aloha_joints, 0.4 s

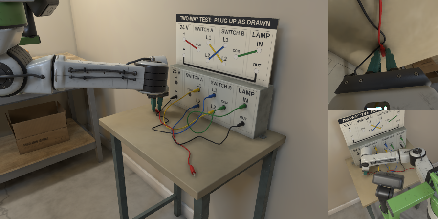R joints 25 81 -97 90 82 -71 -3, 920 179 22, 7 20 -98, -93 36 0, 19. Torso joints 409. Base. Camera 249 -712 499, 58 71 -40, 77 -63 -2
[0.435, 1.415, -1.690, 1.566, 1.429, -1.240, -0.058, 0.20, 0.409, 0.000, 0.000, 0.000]

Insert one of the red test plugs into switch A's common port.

[0.451, 1.410, -1.694, 1.580, 1.421, -1.237, -0.058, 0.20, 0.409, 0.000, 0.000, 0.000]
